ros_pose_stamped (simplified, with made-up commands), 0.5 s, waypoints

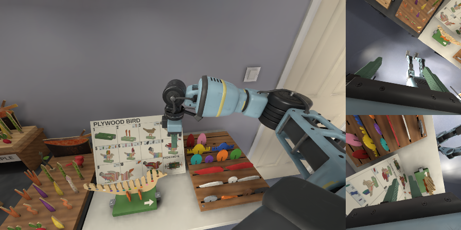R 498 -241 220, 1 0 -100, -88 48 -1, 28. L 344 304 460, 0 0 -100, 0 -100 0, 110. Base. Head -28 32. Camera 143 -43 600, 74 -40 -53, -48 -88 0
right_pose: {position: {x: 0.4983, y: -0.2414, z: 0.2197}, orientation: {x: -0.511, y: 0.860, z: -0.002, w: 0.005}}
right_gripper: {position: 0.0283}
left_pose: {position: {x: 0.3440, y: 0.3043, z: 0.4601}, orientation: {x: 1.000, y: 0.001, z: 0.002, w: 0.000}}
left_gripper: {position: 0.1100}
base: {forward: 0.0000, left: 0.0000, turn_left: 0.000}
head: {pan: -0.497, tilt: 0.561}

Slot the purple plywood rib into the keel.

right_pose: {position: {x: 0.4783, y: -0.4171, z: 0.1370}, orientation: {x: -0.565, y: 0.825, z: -0.003, w: 0.001}}
left_pose: {position: {x: 0.3441, y: 0.3040, z: 0.4602}, orientation: {x: 1.000, y: 0.001, z: 0.002, w: 0.000}}
base: {forward: 0.0000, left: -0.0002, turn_left: 0.000}
